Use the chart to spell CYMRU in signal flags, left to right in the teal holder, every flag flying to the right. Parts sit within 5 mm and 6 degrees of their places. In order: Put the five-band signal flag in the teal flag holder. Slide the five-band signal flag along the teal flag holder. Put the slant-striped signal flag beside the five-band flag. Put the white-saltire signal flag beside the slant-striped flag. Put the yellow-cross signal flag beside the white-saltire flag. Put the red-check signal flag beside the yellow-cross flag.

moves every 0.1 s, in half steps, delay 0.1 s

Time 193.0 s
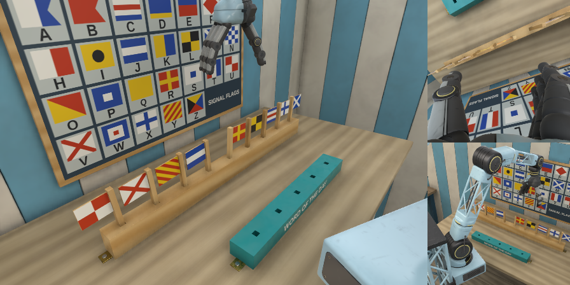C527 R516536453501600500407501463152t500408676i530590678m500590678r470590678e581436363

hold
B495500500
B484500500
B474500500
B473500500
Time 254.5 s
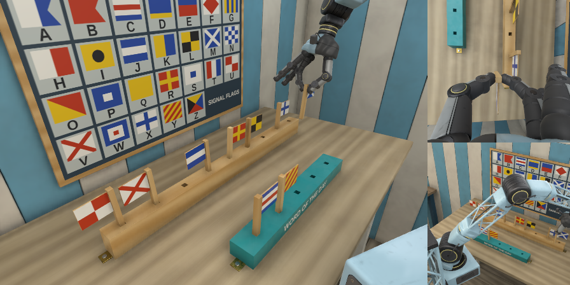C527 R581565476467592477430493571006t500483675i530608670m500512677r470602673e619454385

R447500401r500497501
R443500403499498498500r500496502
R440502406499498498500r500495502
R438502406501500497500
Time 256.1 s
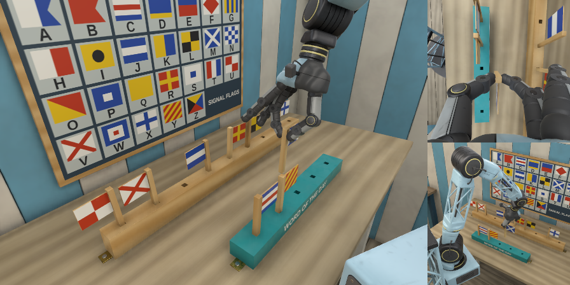C527 R546571398471594481430493571006t500483675i530608670m500512677r470595676e603427334

R526512475
R514508485
R506504492
R503502497
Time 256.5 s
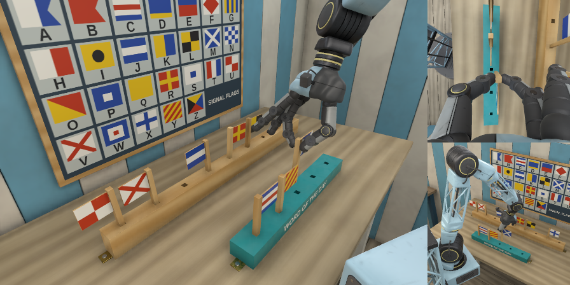C527 R550574393471594481430493571006t500483675i530608670m500512677r470595676e604427332

hold
hold
hold
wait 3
R502504493
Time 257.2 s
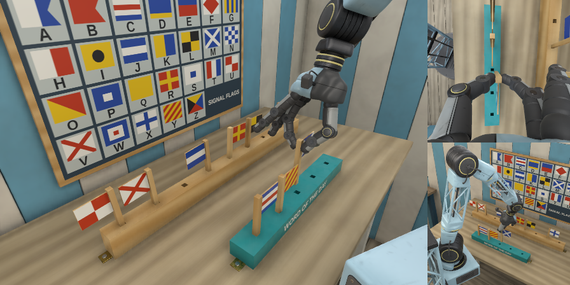C527 R551574393471594480430493571006t500483675i530608670m500512677r470595676e604427332

R504506486
R505506484
R504508486
R503512491
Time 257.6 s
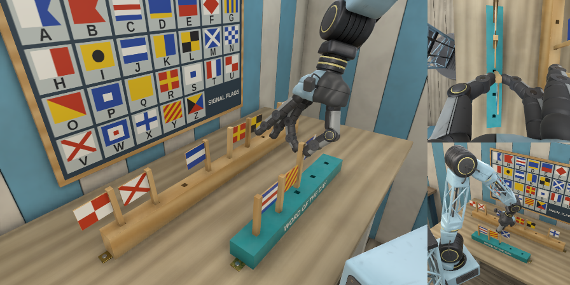C527 R552575390471594480430493571006t500483675i530608670m500512677r470595676e604427330

R501514497
R500512500
R500512500
R500514500
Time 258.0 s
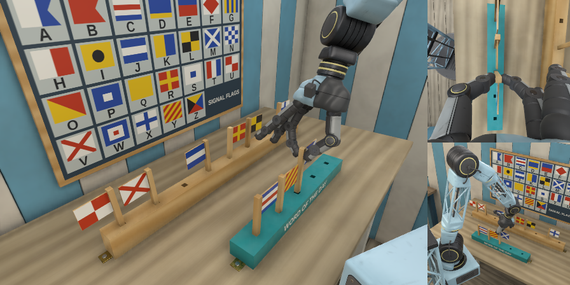C527 R552578389471594480430493571006t500483675i530608670m500512677r470595676e604427333

R500516500
hold
hold
hold
